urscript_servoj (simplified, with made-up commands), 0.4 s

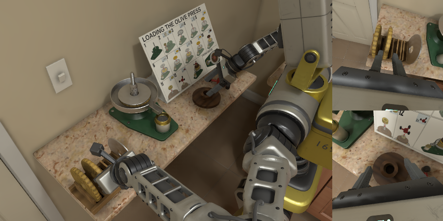R joints 61 73 -79 141 -136 54 45, 381 -169 73, 54 35 -77, 54 -84 0, 84. L joints 31 115 -44 125 -92 29 20, 408 417 160, 66 -9 -75, -13 -99 0, 26. Torso joints 466. Base. Camera 35 668 827, 39 -58 -71, -83 -55 -1
right: servoj([1.0637, 1.2744, -1.3869, 2.4644, -2.3696, 0.9494, 0.7896])
right: rq_move(59)
left: servoj([0.5334, 1.9987, -0.7646, 2.1788, -1.6074, 0.5087, 0.3489])
left: rq_move(195)
set_torso([0.466])
set_base([0.000, 0.000, 0.0000])

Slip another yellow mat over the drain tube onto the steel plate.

right: servoj([1.0615, 1.2756, -1.3880, 2.4646, -2.3728, 0.9472, 0.7903])
left: servoj([0.4962, 1.8546, -0.7555, 2.1265, -1.8112, 0.5477, 0.4765])
